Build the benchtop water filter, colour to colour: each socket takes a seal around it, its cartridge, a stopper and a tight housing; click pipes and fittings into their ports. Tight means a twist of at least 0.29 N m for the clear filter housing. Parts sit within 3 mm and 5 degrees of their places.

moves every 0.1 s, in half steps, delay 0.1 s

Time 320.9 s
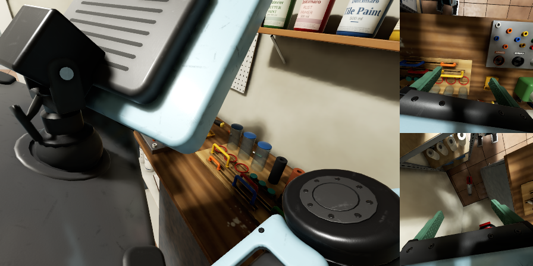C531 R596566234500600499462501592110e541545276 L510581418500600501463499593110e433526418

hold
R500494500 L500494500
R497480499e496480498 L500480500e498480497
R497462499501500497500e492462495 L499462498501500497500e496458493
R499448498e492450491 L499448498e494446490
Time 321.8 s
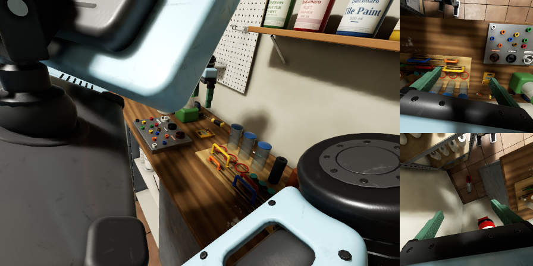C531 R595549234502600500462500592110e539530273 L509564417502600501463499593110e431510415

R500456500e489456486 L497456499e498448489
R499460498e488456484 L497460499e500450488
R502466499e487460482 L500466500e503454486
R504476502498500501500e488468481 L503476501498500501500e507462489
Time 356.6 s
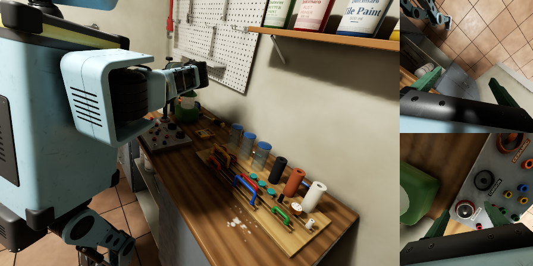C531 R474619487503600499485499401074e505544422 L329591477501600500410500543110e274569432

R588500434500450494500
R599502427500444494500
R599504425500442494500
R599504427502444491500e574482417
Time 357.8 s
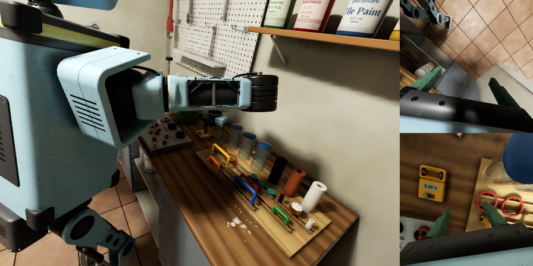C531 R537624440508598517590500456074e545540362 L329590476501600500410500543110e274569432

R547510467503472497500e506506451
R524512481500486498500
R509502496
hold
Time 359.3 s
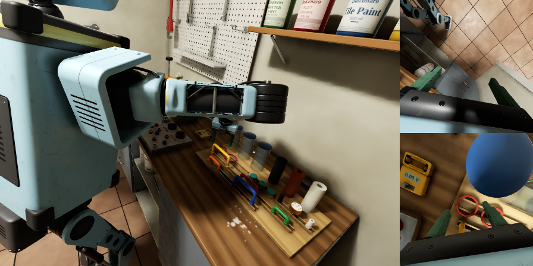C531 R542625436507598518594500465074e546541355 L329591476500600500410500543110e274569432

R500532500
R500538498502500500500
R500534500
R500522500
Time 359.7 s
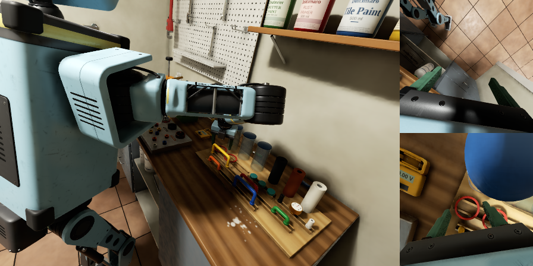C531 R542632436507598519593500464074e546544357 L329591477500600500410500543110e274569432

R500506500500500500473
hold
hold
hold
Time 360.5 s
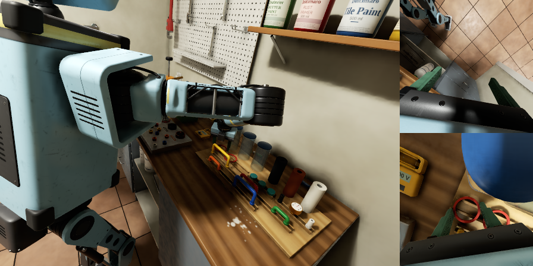C531 R542630436507598519593500464060e546543356 L329591477500600500410500543110e274569432

R484462510
R464466520
R446472532e495482536
R425476546e490480558
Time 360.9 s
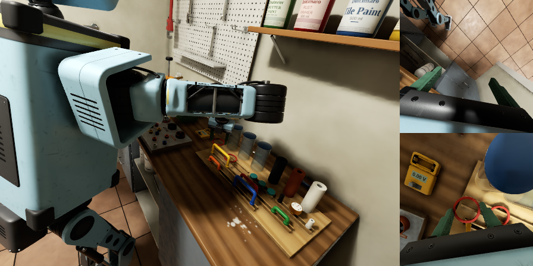C531 R532622442507598519593500464060e545540360 L329590476500600500410500543110e274569432

R409478554e486484574
R401488556e482492581
R401494558e475496587
R401496558e467496589
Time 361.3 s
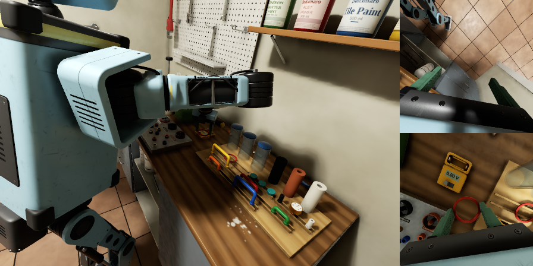C531 R513620453508598519593500464060e541538378 L329591477500600500410500543110e274568432

R399500559500498502500e459500591
R400502561e453502590
R401506558
R407508555
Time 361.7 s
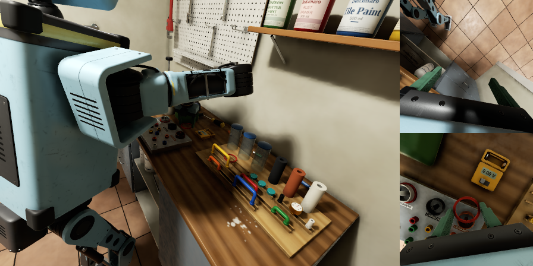C531 R488621468507598519594500465060e531539398 L329591477500600500410500543110e274569432

R415510548
R439508536
R464506522
R484504510
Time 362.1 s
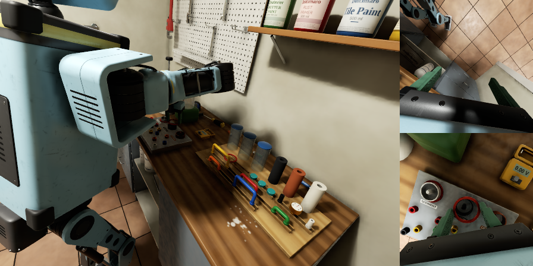C531 R477622474507598519594500465060e521541409 L328591477500600500410500543110e274569432

hold
hold
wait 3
R502504500
R502508500
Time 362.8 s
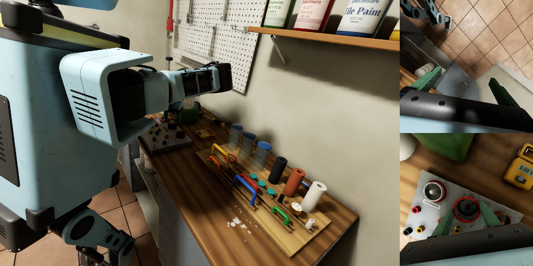C531 R477622475507598519594500465060e521542409 L329591476500600500410500543110e274569432

R501512498
R500512498
R500512500
R500512500
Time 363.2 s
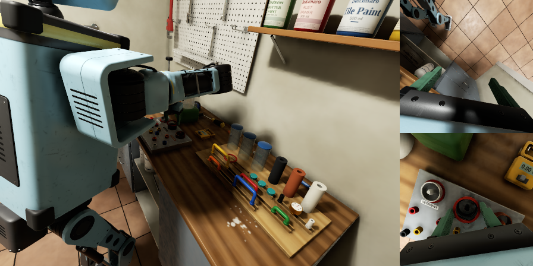C531 R477625474507598519594500465060e521543410 L329591476500600500410500543110e274569432

R500512500
R500512500e495500503
R500510500
R500510500500502500500
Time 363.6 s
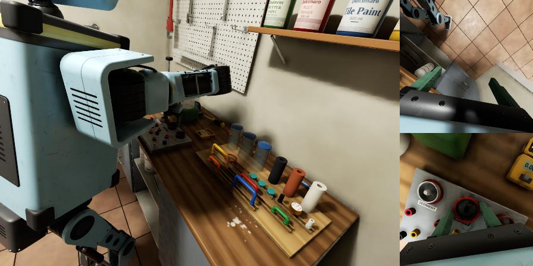C531 R477627474507598519594500465060e520543410 L329590476500600500410500543110e274568432

R500516500
R500520500
R500522498
R500522498
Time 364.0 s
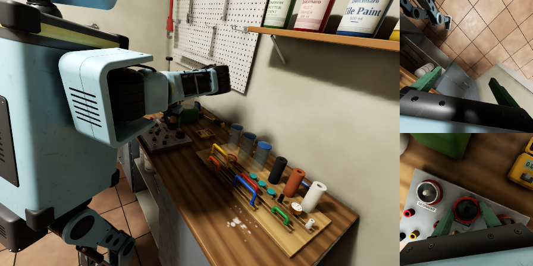C531 R477629475507598519593500464060e520544410 L329591476500600500410500543110e274568432

R500522498
R501524498
R501524498
R501524498
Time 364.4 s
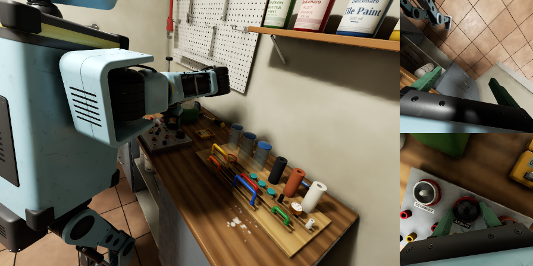C531 R477631474507598520593500464060e520546410 L328591476500600500410500543110e274568432

R500522498
R500526498
R501532498
R500502502498500500500
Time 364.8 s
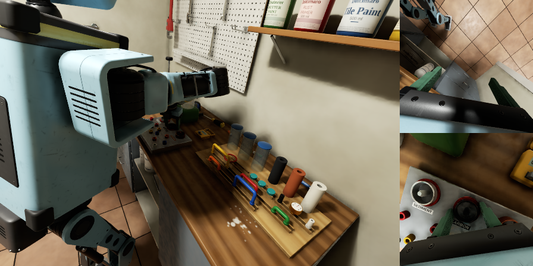C531 R477631474508598520593500464060e519546411 L328591476500600500410500543110e274568431

R500502500
hold
hold
hold
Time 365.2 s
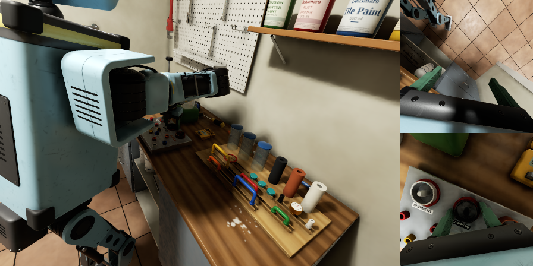C531 R477631474507598519593500464060e520546411 L329591476500600500410500543110e274568432

hold
R500502500500498500520
hold
hold
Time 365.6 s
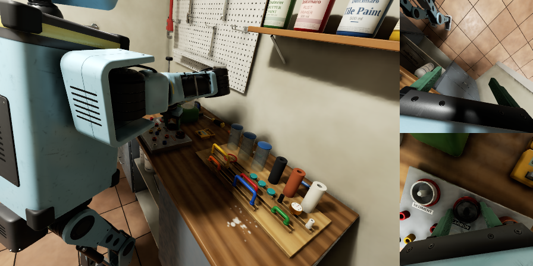C531 R476631475507598519594500465076e519546411 L329591476500600500410500543110e274568432

hold
R502498500
R502484500
R500466500
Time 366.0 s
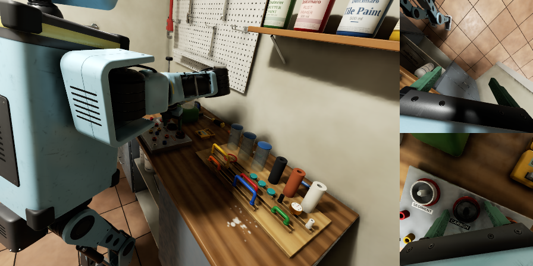C531 R477630474507598519594500465080e520545410 L329591477500600500410500543110e274568432

R501452498498498500500
R505448495498492500500
R514460488498482500500
R524478481499470502500
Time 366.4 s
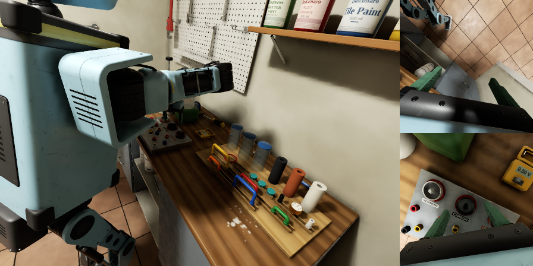C531 R478620473506598518596500472080e523540407 L329591477501600500410500543110e274568432

R540486471498454500500
R552490462496438501500e544488445
R560494454494426500500e544490437
R566494450496420499500e542496431
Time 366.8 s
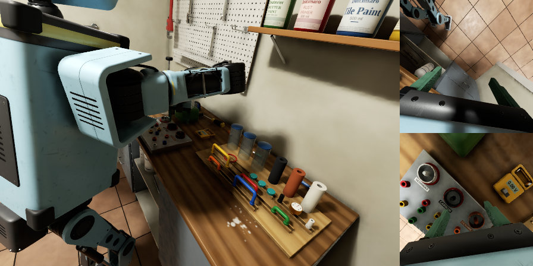C531 R489617465497599516599500516080e532538395 L329591476501600500410500543110e274568431

R569496447495418497500
R571498445495416497500
R571496445495416497500
R571494447497416495500
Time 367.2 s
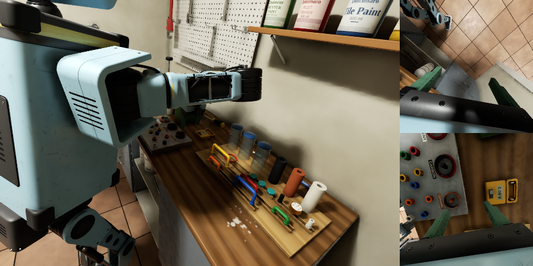C531 R505616453490599509570501571080e540538380 L329591477500600500410500543110e274568431

R571494447497416495500
R572494449497416495500e516496450
R573496448499416494500e514494451
R573496448500416494500e512498449
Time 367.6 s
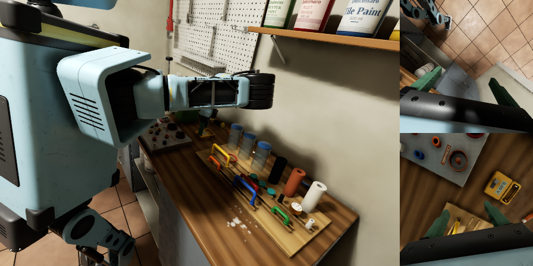C531 R521615441491600501514500599080e544538369 L329591476500600500410500543110e274568432

R573496448500416494500
R573500448500418494500
R573510448502418493500
R573516453504418493500
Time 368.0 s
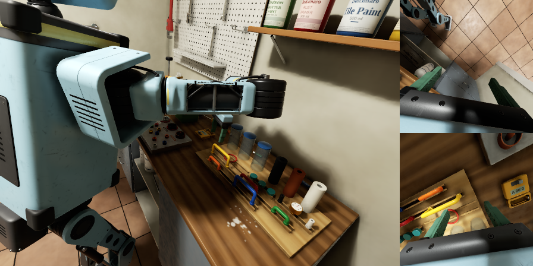C531 R537615430496600498453500588080e546539356 L329591477500600500410500543110e274568431

R569522454503420495500
R561526457503428495500
R544522470503448497500e499502473
R527514483501468498500
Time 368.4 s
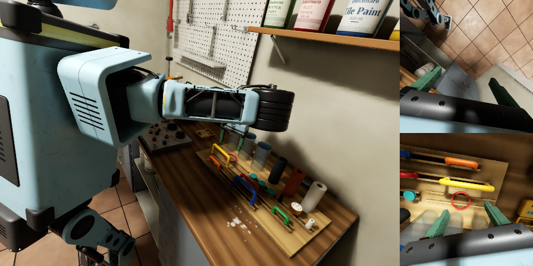C531 R550620421499600499415499553080e546542347 L329590476500600500410500543110e274568431

R513506493500486498500
hold
R500500500500500500500
hold
R500502500
R498512500
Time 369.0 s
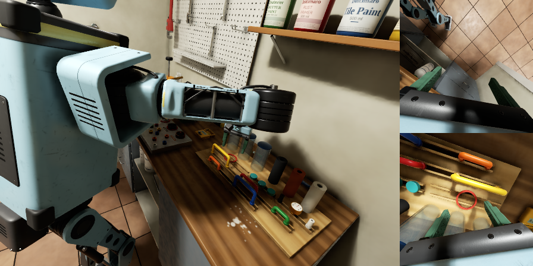C531 R552621420500600500412500547080e546542347 L329591476500600500410500543110e274568431

R498528500
R500546500
R500554498
R500546498502500500500
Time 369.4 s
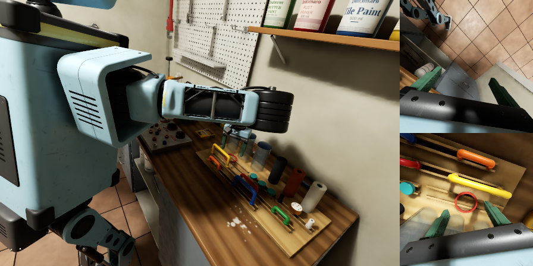C531 R552630420500600499412500547080e546544349 L329591477500600500410500543110e274568431

R500530500
R500514500
R500504500500500500467
R500500500
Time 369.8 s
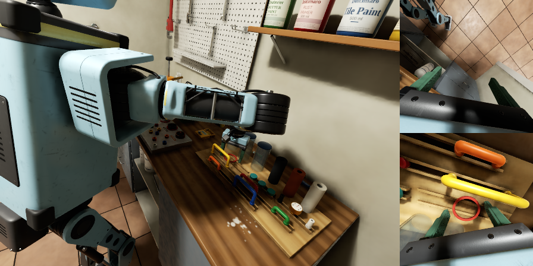C531 R552634420500600500412500547080e546545350 L329591476500600500410500543110e274568431

hold
hold
R500496500
R500480500
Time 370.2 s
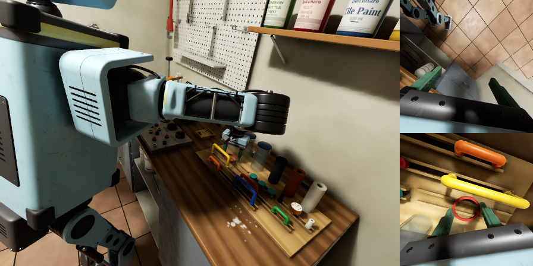C531 R552634420500600500412500547060e546545350 L329591477500600500410500543110e274568431

R500460500
R500436500
R496422501
R489434505
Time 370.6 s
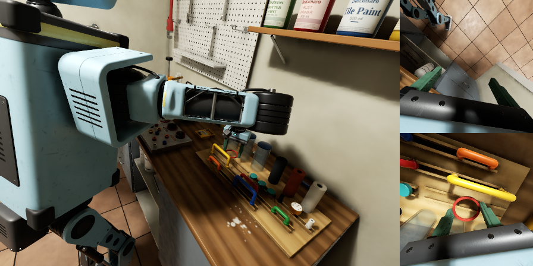C531 R552623420500600501412500547060e546542346 L329591476500600500410500543110e274568431

R476456512
R453470526e501482520
R428476541
R408492552
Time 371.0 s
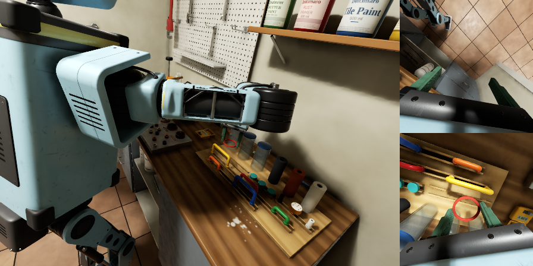C531 R544614424500600500412500547060e546539350 L329591476500600500410500543110e274568432

R396508560
R390520561
R389522559e483496593
R391522559
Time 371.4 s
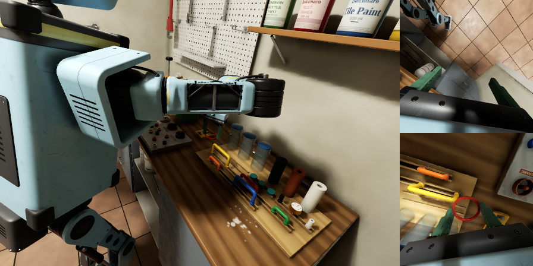C531 R521616437500600500412500547060e544538369 L329591476500600500410500543110e274568432

R394524560
R397526557
R408522550
R433516536e468506560
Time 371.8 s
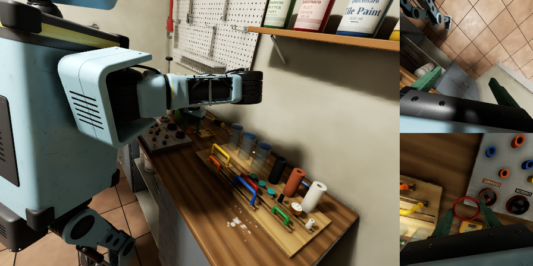C531 R497621449500600500412500547060e536541390 L329591477500600500410500543110e274568432

R460510523e478502536
R482504511e490500517
hold
hold
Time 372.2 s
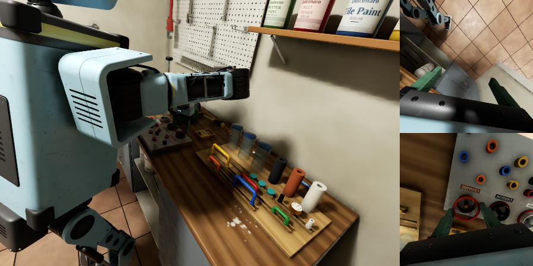C531 R489623454500600500412500547060e533541395 L329591476500600500410500543110e274568432

hold
hold
hold
R502504500
R502508500
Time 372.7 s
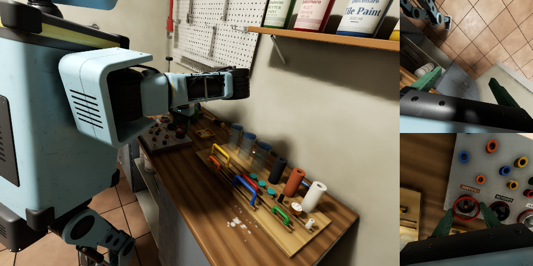C531 R490623454500600500412500547060e533541395 L329591476500600500410500543110e274568432

R502510500
R500512500
R500512500
R500512500
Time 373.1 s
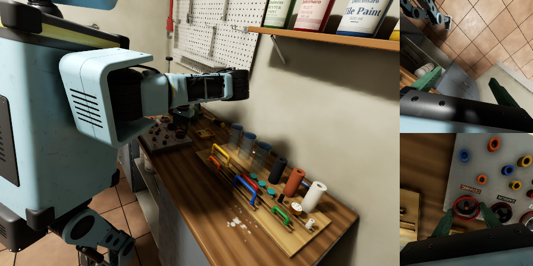C531 R490626454500600500412500547060e533543395 L329591476500600500410500543110e274568432

R500512500
R500512500
R500510500
R500510500
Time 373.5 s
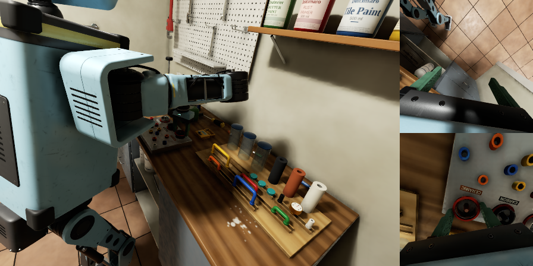C531 R490628454500600500412500547060e532544395 L329591476500600500410500543110e274568432

R500514500
R500516500
R500520498
R500522498
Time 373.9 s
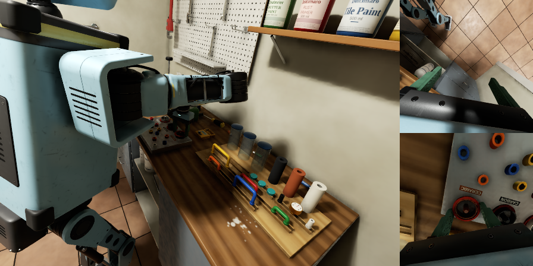C531 R490629454500600501412500547060e532545396 L328591476500600500410500543110e274568431

R501522498
R501520498
R501520498
R500520498
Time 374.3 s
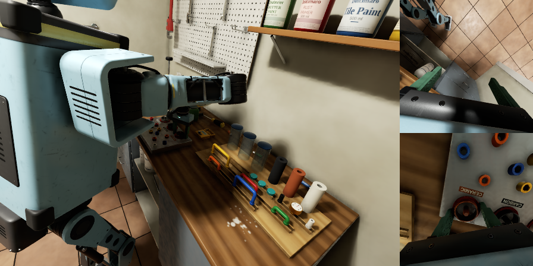C531 R490632454500600501412500547060e532546396 L328591476500600500410500543110e274568432

R500520498
R500526498
R501530498
R500502502
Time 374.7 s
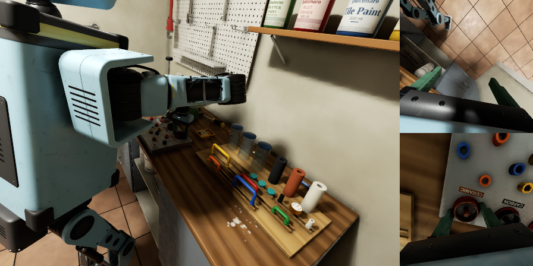C531 R490632454500600501412500547060e532546396 L328591476500600500410500543110e274568431

R500502500
hold
hold
hold
